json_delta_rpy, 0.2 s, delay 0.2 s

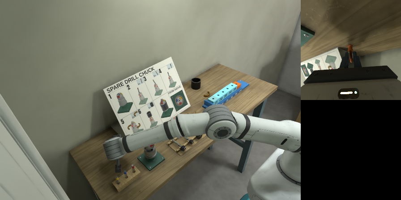R 635 509 940, 61 -35 -71, 50 87 1, 14. Base. Camera 2 753 1690, 65 -45 -61, -63 -77 -9

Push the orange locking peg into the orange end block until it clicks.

{"arm": {"position": {"x": -1.9, "y": -0.1, "z": 7.1}, "grip": 0.00}}
